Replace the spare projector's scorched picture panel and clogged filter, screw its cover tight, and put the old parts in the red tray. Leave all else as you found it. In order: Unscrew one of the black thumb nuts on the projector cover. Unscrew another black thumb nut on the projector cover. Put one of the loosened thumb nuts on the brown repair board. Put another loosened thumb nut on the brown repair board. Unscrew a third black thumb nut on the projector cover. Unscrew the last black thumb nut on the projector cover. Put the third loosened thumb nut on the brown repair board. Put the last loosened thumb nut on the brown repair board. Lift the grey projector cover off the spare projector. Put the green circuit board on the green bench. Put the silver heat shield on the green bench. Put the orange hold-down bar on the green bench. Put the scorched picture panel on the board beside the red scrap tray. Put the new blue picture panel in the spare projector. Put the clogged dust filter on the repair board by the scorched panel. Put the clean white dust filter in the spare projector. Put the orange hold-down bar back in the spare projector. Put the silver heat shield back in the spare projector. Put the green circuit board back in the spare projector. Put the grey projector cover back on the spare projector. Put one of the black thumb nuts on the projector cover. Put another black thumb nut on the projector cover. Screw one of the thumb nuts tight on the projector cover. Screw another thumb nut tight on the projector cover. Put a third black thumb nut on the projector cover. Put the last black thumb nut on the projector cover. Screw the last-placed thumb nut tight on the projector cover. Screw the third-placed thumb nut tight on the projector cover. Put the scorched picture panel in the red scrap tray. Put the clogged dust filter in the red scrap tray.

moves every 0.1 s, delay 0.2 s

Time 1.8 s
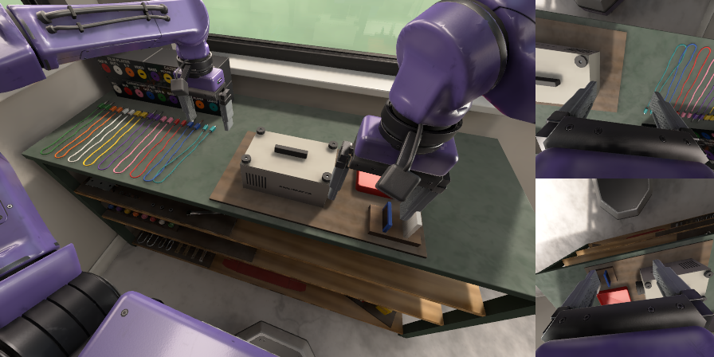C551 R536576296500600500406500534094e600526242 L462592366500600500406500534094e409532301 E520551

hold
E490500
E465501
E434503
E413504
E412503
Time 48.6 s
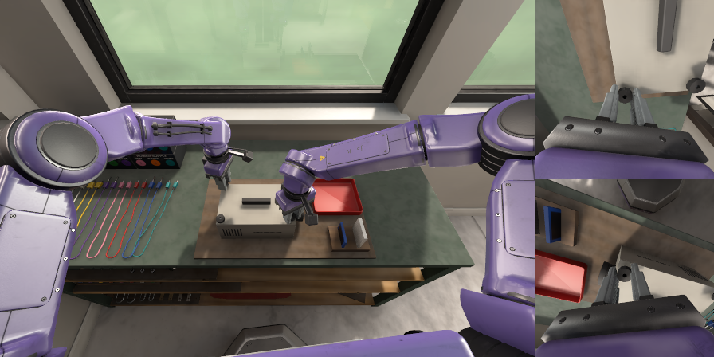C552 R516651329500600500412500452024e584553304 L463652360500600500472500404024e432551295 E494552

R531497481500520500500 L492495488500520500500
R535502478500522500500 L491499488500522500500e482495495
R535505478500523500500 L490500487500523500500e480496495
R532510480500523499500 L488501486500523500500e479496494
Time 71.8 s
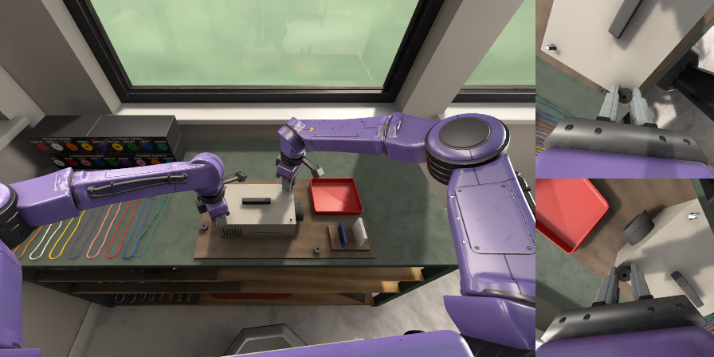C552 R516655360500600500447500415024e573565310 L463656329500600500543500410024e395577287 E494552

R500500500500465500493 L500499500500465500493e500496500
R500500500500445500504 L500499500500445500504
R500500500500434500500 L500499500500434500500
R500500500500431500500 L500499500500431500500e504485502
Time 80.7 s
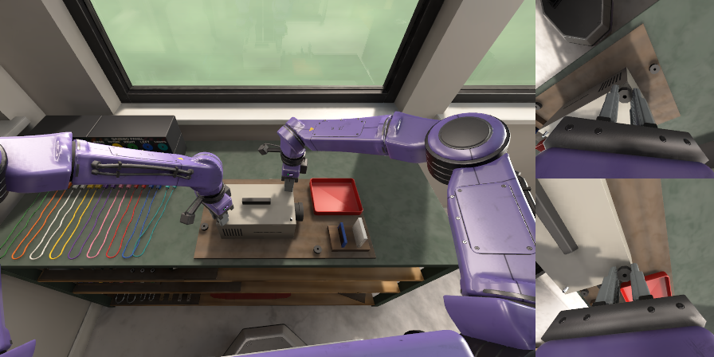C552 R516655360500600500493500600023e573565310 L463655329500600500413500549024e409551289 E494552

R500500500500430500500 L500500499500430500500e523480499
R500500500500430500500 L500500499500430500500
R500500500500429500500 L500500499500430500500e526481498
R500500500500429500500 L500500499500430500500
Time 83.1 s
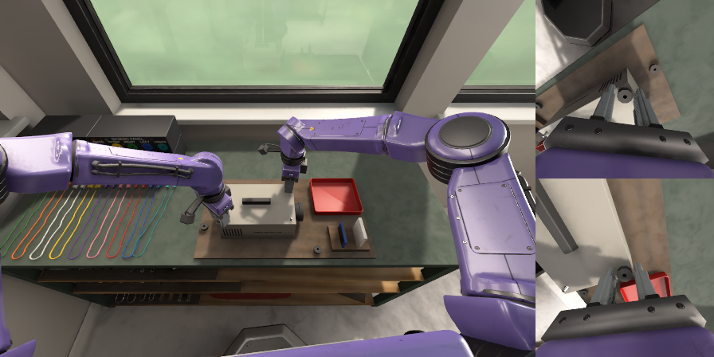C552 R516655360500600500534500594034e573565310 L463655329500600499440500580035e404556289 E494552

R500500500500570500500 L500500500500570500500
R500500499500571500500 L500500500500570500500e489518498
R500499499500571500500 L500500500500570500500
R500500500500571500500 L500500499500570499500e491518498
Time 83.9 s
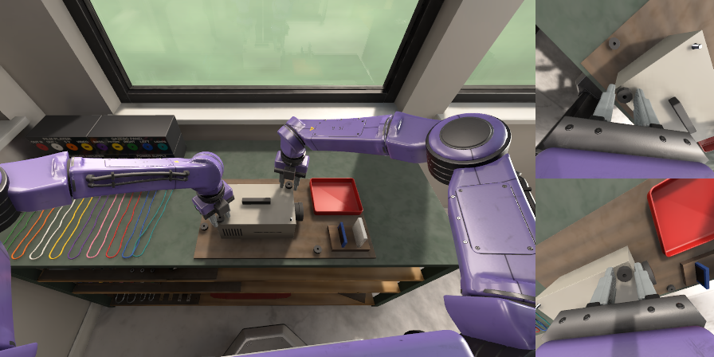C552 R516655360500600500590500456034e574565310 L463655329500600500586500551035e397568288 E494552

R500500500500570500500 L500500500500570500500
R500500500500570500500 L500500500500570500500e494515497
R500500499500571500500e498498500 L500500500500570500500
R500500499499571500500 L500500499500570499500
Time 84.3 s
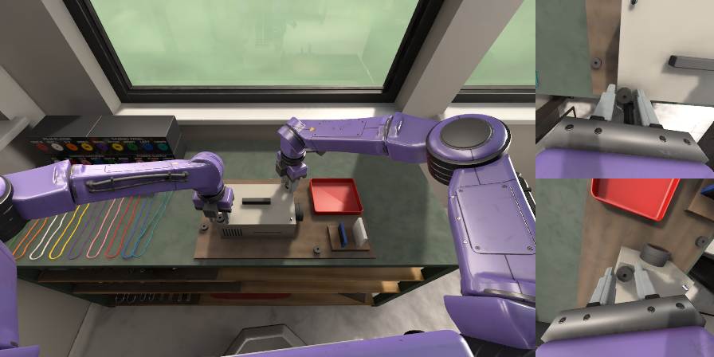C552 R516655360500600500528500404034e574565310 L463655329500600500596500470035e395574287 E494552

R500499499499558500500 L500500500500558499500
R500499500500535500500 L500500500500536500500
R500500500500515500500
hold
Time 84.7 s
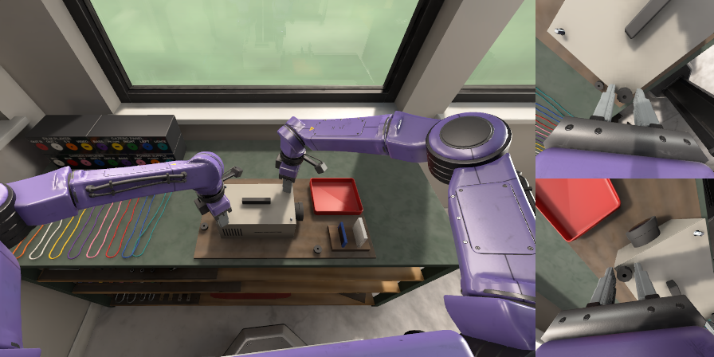C552 R516655360500600500454500411034e573564310 L463655329500600500549500413035e394577287 E494552

hold
hold
R500500500500500500483 L500500500500500500483
hold
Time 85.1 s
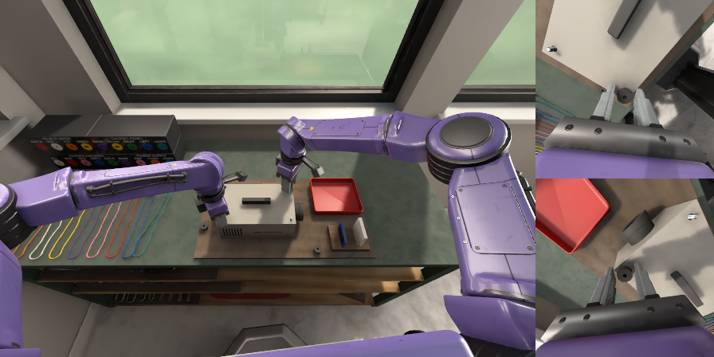C552 R516655360500600500447500415034e573565310 L463655329500600500542500409035e394577287 E494552

hold
hold
R500500500500496500500 L500500500500496500492
R500499500500477500492 L500500500500476500500e499499500
R500499500500455500500 L500500500500454500500
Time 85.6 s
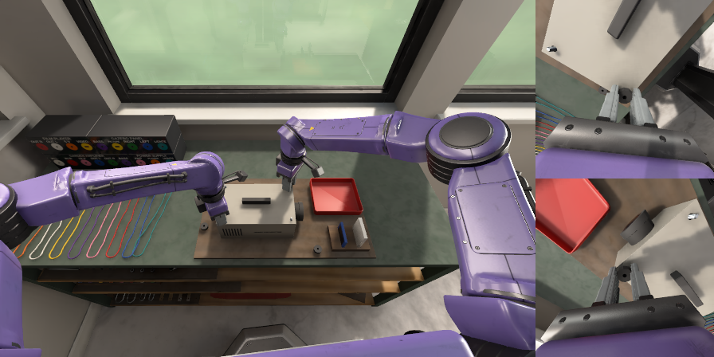C552 R516655360500600500447500415024e573565310 L463655329500600500542500409024e394577287 E494552

R501499500500438500500 L500500500500438500500e502490501
R501499500500432500500 L500500500500432500500
R501499500500431500500 L500500499500430500500e504487502
R501499500500430500500 L500500499500430500500
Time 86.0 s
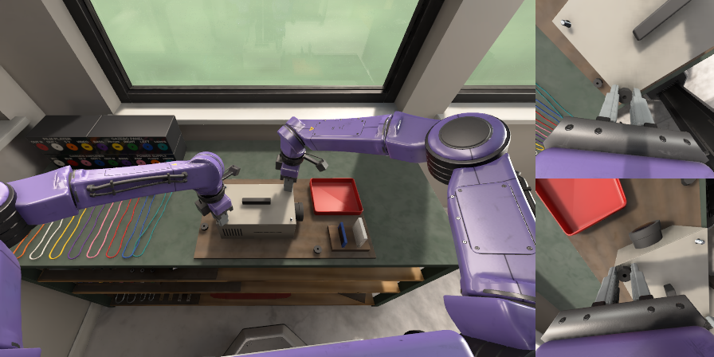C552 R516655360500600500497500400024e573565310 L463655329500600500582500443024e395574287 E494552

R501499500501430500500 L500500499500430500500e503487501
R501499500501430500500 L500500499500430500500
R501499500500430500500 L500500499500430500500e506486502
R501499500500430500500 L501500499500430501500
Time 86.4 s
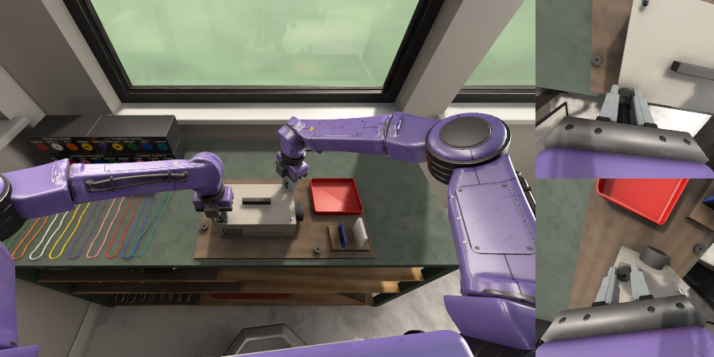C552 R516655360500600500571500430024e574565310 L463655329500600500597500522024e397569288 E494552

R501499500500430500500 L501500499500430501500e508484502
R501499500500430500500 L501500499500429500500
R501499500500430500500 L501499500500429500500e508484501
R501499500500430500500 L501499500500430500504
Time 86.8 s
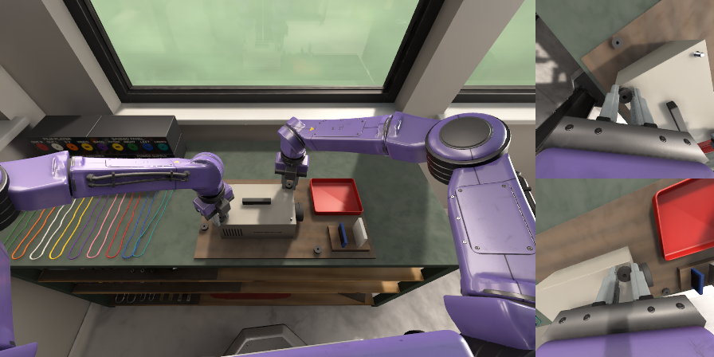C552 R516655360500600500600500506024e574565310 L463655329500600500549500587024e400563289 E494552

R501499500500430500500 L501499500500430500500e510483501
R501499500500430500500 L501500500500430500500
R501499500500430500500 L501500500500429500500e513482501
R501499500500431500500 L501499500500430500500
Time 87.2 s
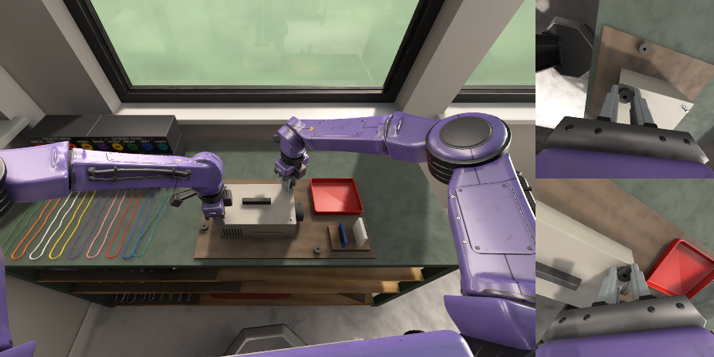C552 R516655360500600500563500578024e574565310 L463655329500600500468500595024e403557289 E494552

R501499500500431500500 L501499500500430500500e516480500
R500500500500430500500 L501499500500430500500
R500500500500430500500 L501499500500430500500e521480500
R500500500500430500504 L500500500500430500500
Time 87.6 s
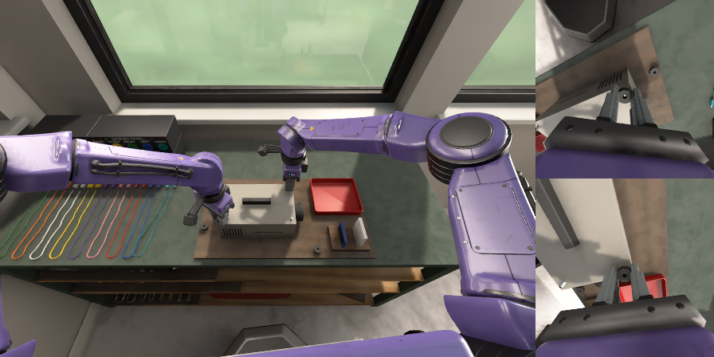C552 R516655360500600500486500599023e574565310 L463655329500600500408500540024e409550289 E494552

R500500500500430500500 L500500500500430500500e523480498
R500500500500434500500 L500499500500430500500
R500498500500453500500 L500499500500430500500e527481497
R500497500 L500499500500433500500
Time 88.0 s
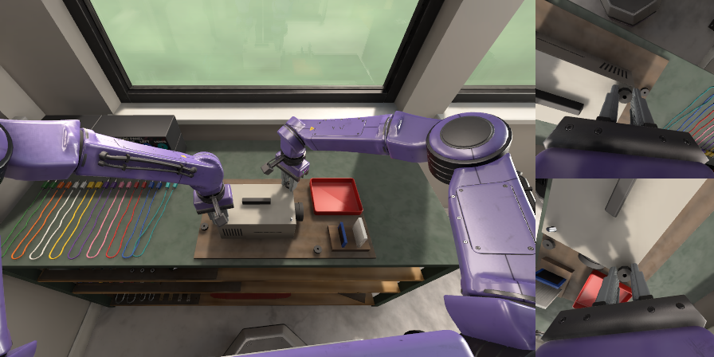C552 R516655360500600500417500556023e574565310 L463655329500600500409500458024e417543289 E494552

R500497500500492500500 L500498500500453500500
L500497500500475500500
R500499499 L500497500
hold
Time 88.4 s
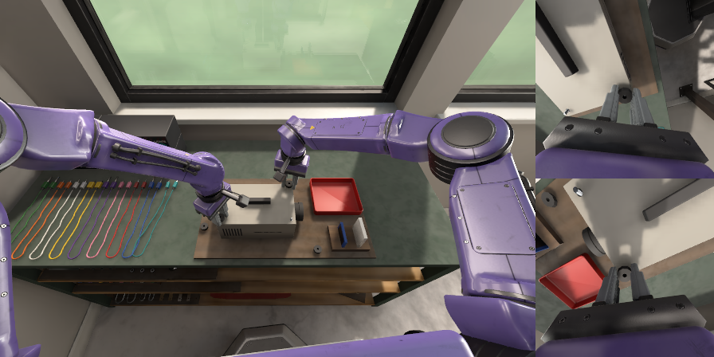C552 R516654360500600500404500528023e574564310 L463654329500600500457500410024e424537287 E494552

hold
hold
R501494500 L500494499e496498498
R502488498500499500500 L499488499500501500500e493495496
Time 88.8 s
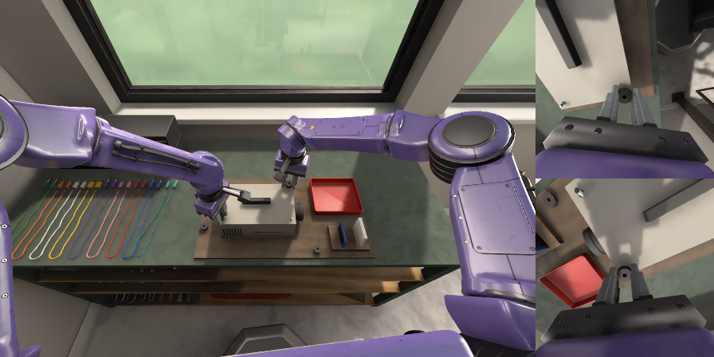C552 R516654360500600500404500528023e574564310 L463654329500600500461500408024e425537287 E494552

R507484489500497500500 L495484497500505500500e488493493
R515485477500494500500 L491485495500511500500e485493491
R525491463500491500500 L490490494500516500500e483497493
R532497453499489500500 L491495494500520501500e483501495
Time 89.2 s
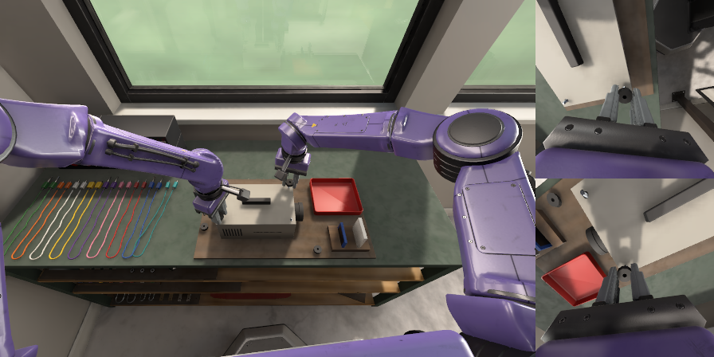C552 R517650358500600501403500526023e578561308 L462650329500600500458500409024e421535285 E494552

R536501447499487500500 L491498495500522501500e483503497
R536504445499486500500 L489500495500523500500
R534514448499487499500 L487501494500523500500
R530526453499488499500 L486502493500523500500
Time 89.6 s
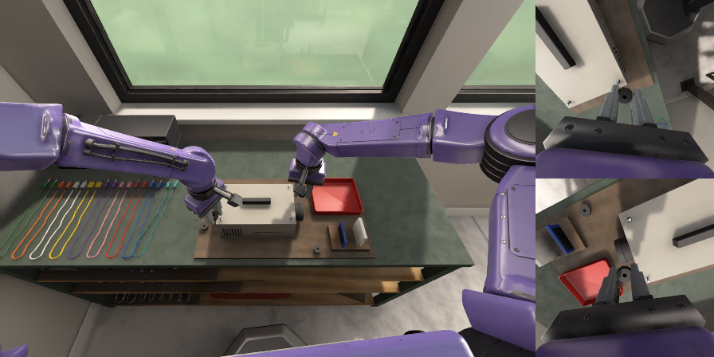C552 R528649343499600501401499513023e593556301 L459648327500600500438500422024e415536284 E494552

R521542467 L486502493500522500500
R512554481499496500500 L486502493499522500500
R505559492 L487502494499522500500e480507494
R502556498 L487503494500523500500e480508494
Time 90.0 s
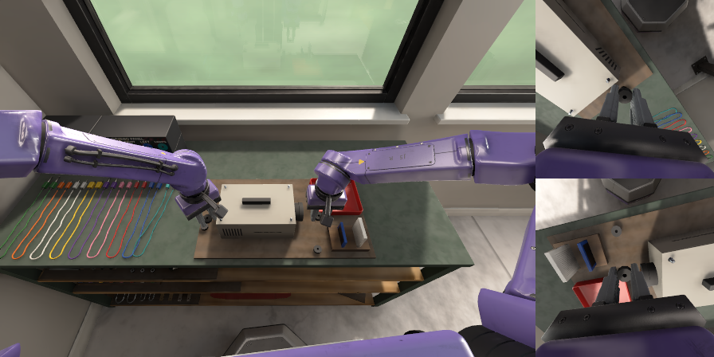C552 R537659329500600500400500500023e600560298 L454649325500600500419500442024e409537282 E494552

R500543499 L487504494500523500500e481509495
R500531499 L488504493500523500500e483508495
R500521499 L490505493500523501500e485509496
R500515500 L491507494500522501500e487509497
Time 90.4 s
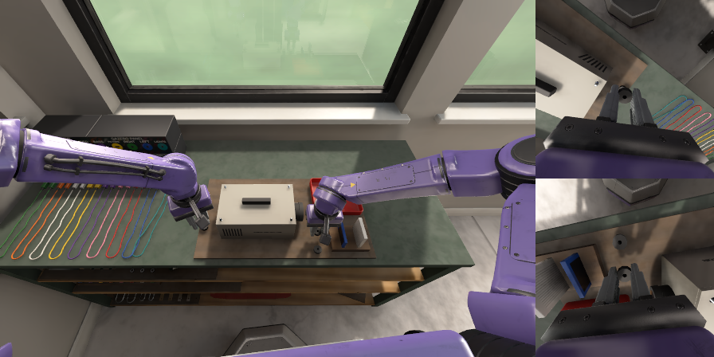C552 R538677327500600499400500500023e597568301 L450650322500600500406500466024e402540280 E494552

R500509500 L490511495500521500500
L490519495500518500500
L491534496500512500500
L494549496e504527518
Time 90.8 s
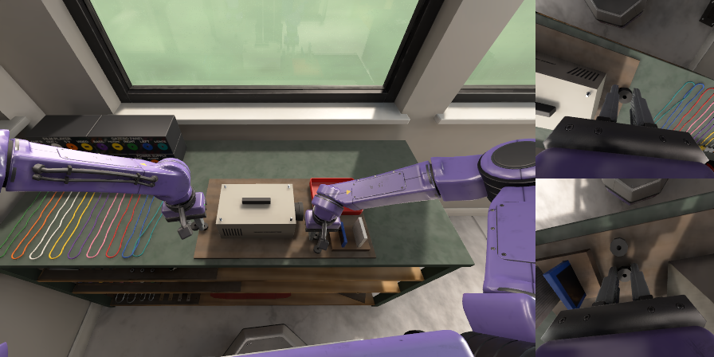C552 R538682327500600500400500500023e596571303 L446653321500600500400500491024e397544279 E494552

L497557498e508532522
L499555499
L499544500
L500531500
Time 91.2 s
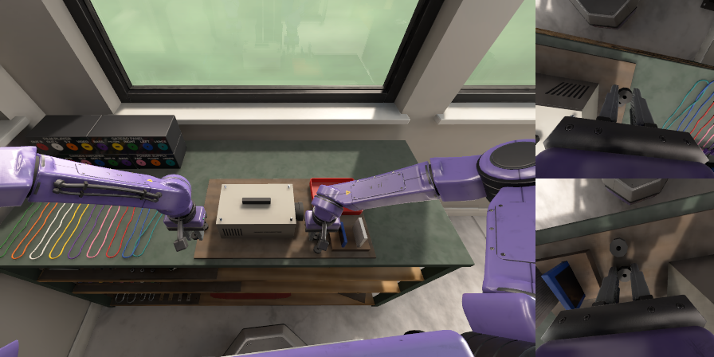C552 R538682327500600500400500500023e596571303 L444669319499600499400499499024e400554286 E494552

L500521500
L500515500
hold
L500504500
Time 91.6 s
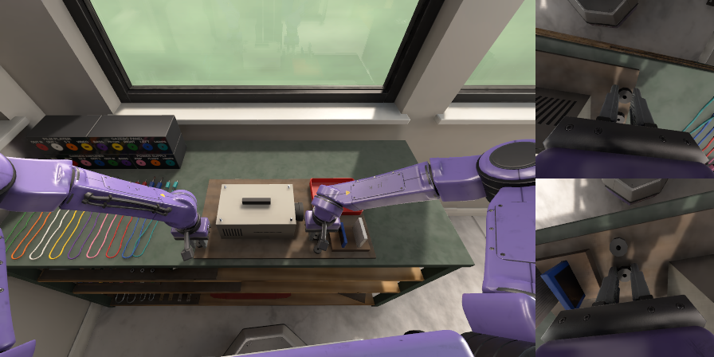C552 R538682327500600500400500500023e596571303 L444680319499600499400499499024e403559290 E494552

hold
hold
hold
R500500500500500500515 L500500500500501500515
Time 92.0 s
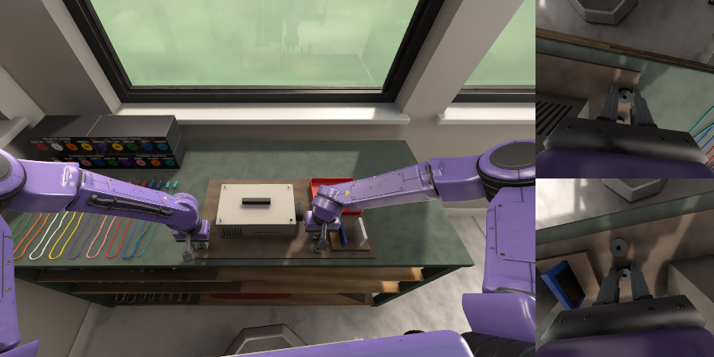C552 R538682327500600500400500500023e596571303 L444682319500600500400500499024e403560290 E494552

hold
hold
hold
R500496500 L500496500
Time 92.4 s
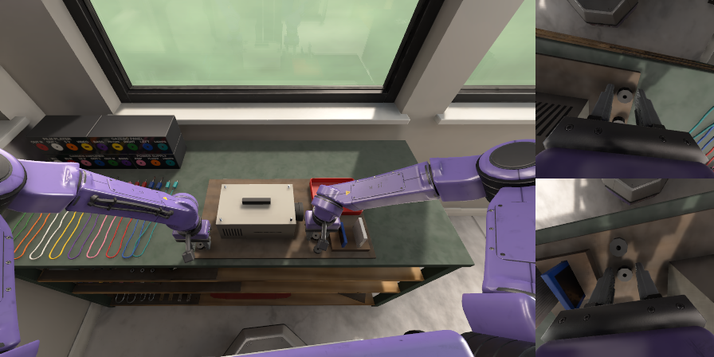C552 R538682327500600500400500500038e596571303 L444682319500600500400500500039e403560290 E494552

R500490500 L500490500e493495495
R501478501 L500477500
R503463501 L500462500
R504459501500504500500 L500455500500504500500
R505469501500511500500 L500456499500511500500e486477481
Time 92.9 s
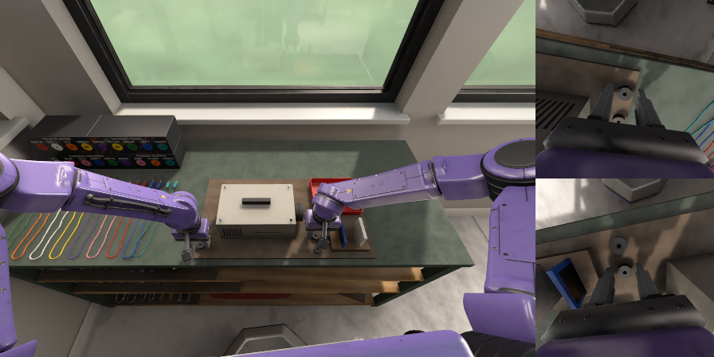C552 R538677327500600500400500500038e598567301 L444677319500600500400500500039e401556287 E494552

R504482501500518500500 L500460499500518500500e484483481
R503490502500522500500 L500459500500522500500e484485480
R503491503500524500500 L503457502499523500500e487485482
R505490503500524500500 L507456504499523500500
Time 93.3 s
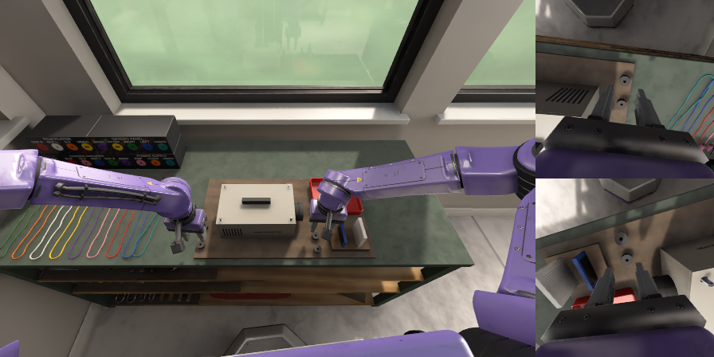C552 R540667328500600500401500513038e601563298 L444662320500600500401500514039e396548281 E494552

R507488503500524500500 L513461507500524500500
R507487503500523500500 L518469510500524500500
R507487503500523500500 L521479512500524500500
R507488503499523500500 L521487512500524500500
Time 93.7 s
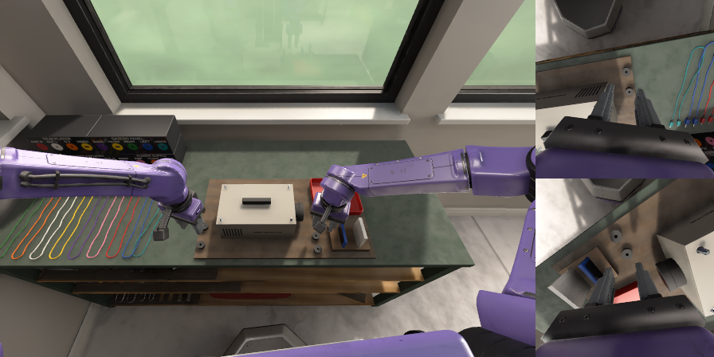C552 R541663329500600500409500541038e604562296 L447648321500600500409500541039e394544277 E494552

R506488504499524500500 L522493512500524500500e511507513
R506487504500524500500 L524497513500523500500e513510515
R506487503500524500500 L527498515500523500500e517511518
R507487503500523500500 L531500517500523500500e521511519
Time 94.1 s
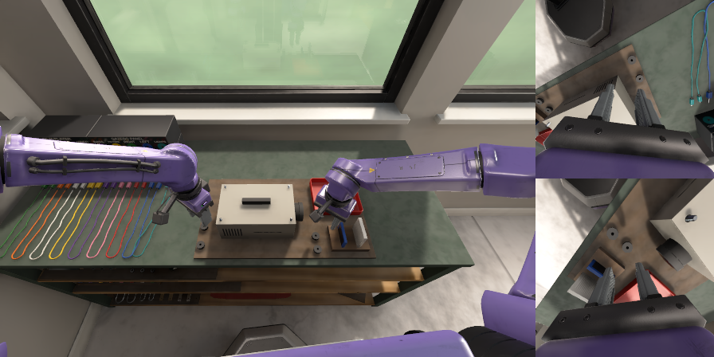C552 R544659330500600500424500565038e606561293 L454643325500600500424500565039e398546281 E494552

R507487503500523500500 L534500518500523500500e524512520
R507487503500523500500 L535500519500523500500
R506487503500523500500 L535500519500523500500
R506487503500523500500 L534500519500523499500
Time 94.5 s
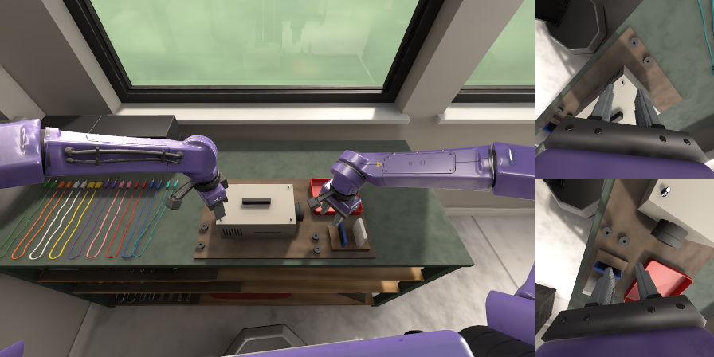C552 R546655331500600500445500583038e609560290 L465643331500600500445500583039e406550288 E494552

R506487503500523500500 L534500519501524499500
R506487503500524500500 L534500519501524499500
R506487503500523500500 L534500518501523500500e527517514
R506488503500521500500 L532500517500521500500
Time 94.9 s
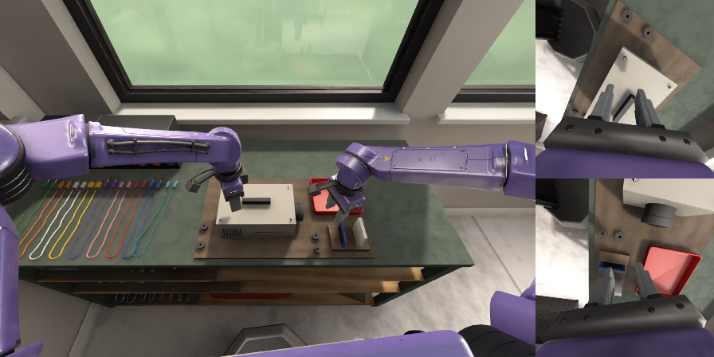C552 R548650332500600500470499595038e611560288 L477643338500600500471500596039e416554294 E494552

R505490502499518500500 L526500514500517500500
R504493502499513500500 L519500510501513500500
R502495501500508500500 L511499506501508500500
R501497501500504499500 L506500503
